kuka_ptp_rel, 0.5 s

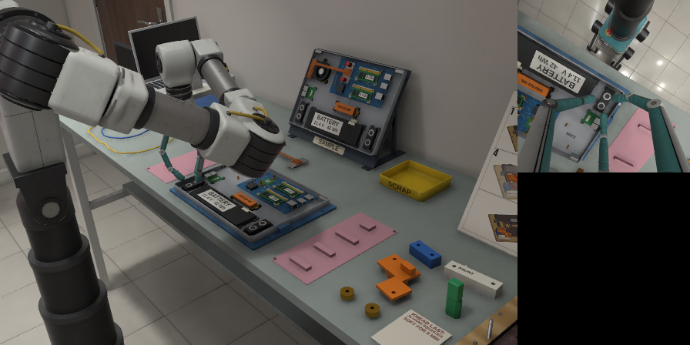R joints 56 10 -72 102 -123 106 165, 357 109 47, 0 0 -100, -12 99 0, 36, tips 0 -25 200, 21 12 199, -21 12 200. Torso joints 428. Base. Camera -90 -1066 680, 42 78 -46, 86 -51 -8

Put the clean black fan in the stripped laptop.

PTP_REL {A1 10.37, A2 3.78, A3 -0.92, A4 3.04, A5 11.74, A6 -0.16, A7 3.18}
GRIP(81.6)
SET_thumb({thumb_x 0.0, thumb_y -24.4, thumb_z 0.1})
SET_index({index_x 21.4, index_y 12.7, index_z 0.2})
SET_middle({middle_x -21.5, middle_y 12.9, middle_z 0.2})
